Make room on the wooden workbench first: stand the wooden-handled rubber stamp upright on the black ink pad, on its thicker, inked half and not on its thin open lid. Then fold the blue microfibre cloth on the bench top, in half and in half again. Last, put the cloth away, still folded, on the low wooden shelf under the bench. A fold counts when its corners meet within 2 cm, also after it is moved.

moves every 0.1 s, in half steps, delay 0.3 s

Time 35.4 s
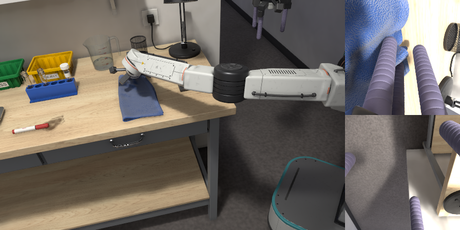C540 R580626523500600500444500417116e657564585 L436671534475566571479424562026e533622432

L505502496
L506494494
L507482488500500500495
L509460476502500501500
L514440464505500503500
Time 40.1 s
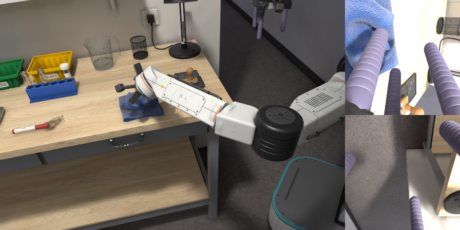C540 R581626523500600500444500417116e657564585 L451653482465557574471418549054e551619373

L500494513494468487500e487478527
L500496515492466488495e485472534
L500494515493466490500
L500492515495466489497
L500492515494468487500
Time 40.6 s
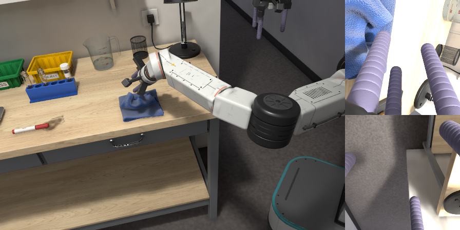C540 R580626523500600500444500417116e657564585 L450652486451566557448425541046e549612378

L502494512492468488500
L502494512493466490500
L502494514495466489495
L502492514495468489500
L504492513493468490497e487474567
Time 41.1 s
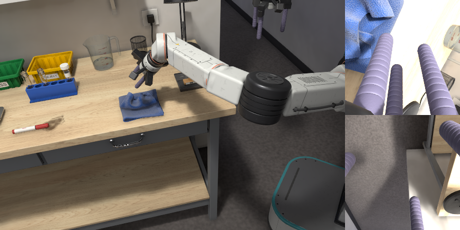C540 R580626523500600500444500417116e657564585 L449651490444575536430434527038e545603389

L504494513493470490500
L504494513495474491500
L504494507496482493500
L503494503497490497500
L502496501499494498500
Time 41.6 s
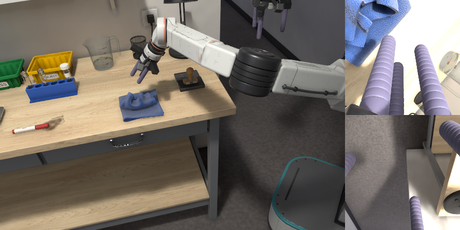C540 R580626523500600500444500417116e657564585 L449650494444582515418443507030e542594404

hold
L504498501
hold
L504498501498500501497
L502500501498496499500
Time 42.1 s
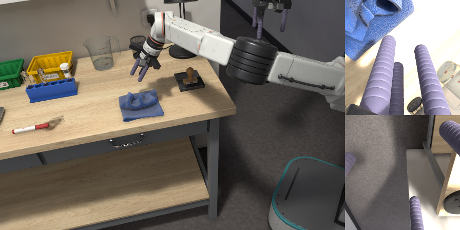C540 R580626523500600500444500417116e657564585 L449650495447584508416446499030e542591411

L502506501497492497490
L501514502492484494500
L501520504489476491482
L502526506486470490500
L504534505488470489482
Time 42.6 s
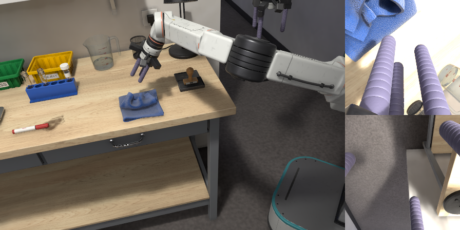C540 R580626523500600500444500417116e657564585 L449651495448585503415448496030e542591413

L503550503491478492500e489528560
L502560499495488497500e488534535
L501550498e491526517
L503530497
L509512487500500500500
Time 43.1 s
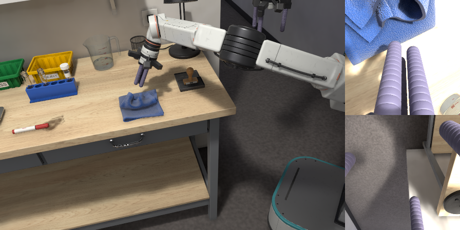C540 R580626523500600500444500417116e657564585 L449662496457589483413455481010e540593431

L511506476498500499500
L509504476486500496500
L506508479477500494504
L505506490482500497500
L504504493493500498528
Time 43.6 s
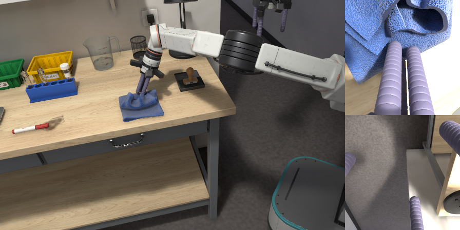C540 R580626523500600500444500417116e657564585 L450669492458589481413455481010e539595430

L500496485
L498492480502500499530
L496494474507500502500
L496494472512500505536
L495494470511500503500e497506455
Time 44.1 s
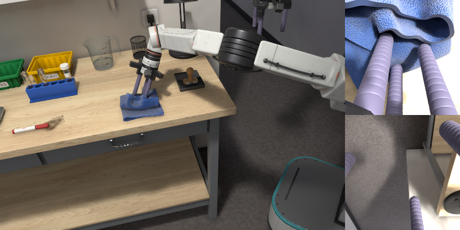C540 R581626523500600500444500417116e657564585 L450670489460588472412456486043e539595434

L496494472509500501537e497512461
L496496472505500503500e499506471
L497494476505500503500
L499496484
hold
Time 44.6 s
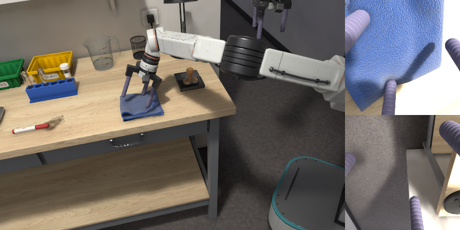C540 R580626523500600500444500417116e657564585 L448668481458589480413455481115e539595422

L503488497
L504474499500500500496
L508454498499500502500
L513440494499500509481
L528446487499502517500e516478462
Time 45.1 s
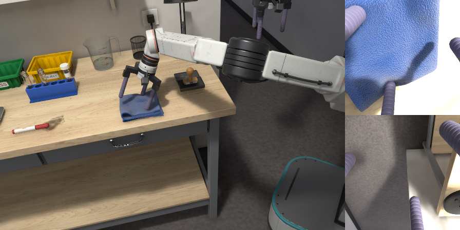C540 R580626523500600500444500417116e657564585 L447666478458589482413455481116e540594417

L540464480499504523484e519484440
L545478476499504530500e521486437
L547482477499504532488e522490441
L544486480498502528500e518496451
L538488482497502524497
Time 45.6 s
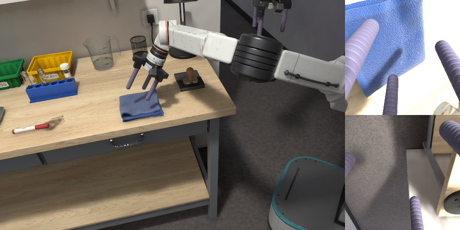C540 R580626523500600500444500417116e657564585 L453655475445581482420442483081e544588408

L529490487497502518500
L520492492499502511500
hold
hold
L504498501
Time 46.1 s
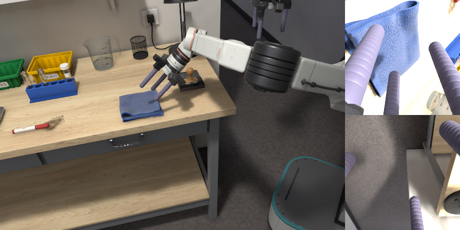C540 R580626523500600500444500417116e657564585 L463652470427567483435425485066e549587394

L504498501
hold
L501504504501500502500
L499514511501502502500
L497530518500504500500
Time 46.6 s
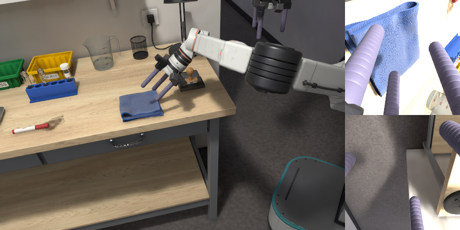C540 R580626523500600500444500417116e657564585 L464652470427566483436425486066e550587393

L495546525500506500500
L496554522e480520525
L500552513500504500500e482522518
L502538506e489516512
L504520501e492510509
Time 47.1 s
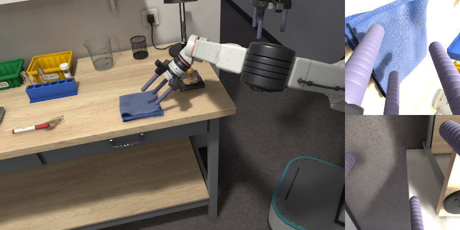C540 R580626523500600500444500417116e657564585 L462660474426566486436425488066e548588396

L504502499
L504486499
L502470493
L500458485
L501460483
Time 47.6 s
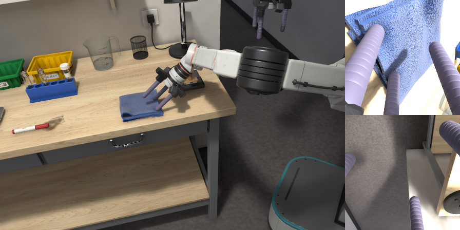C540 R580626523500600500444500417116e657564585 L462667475426566487435425488066e545591398

L502472485
L501486491
hold
hold
L502496501
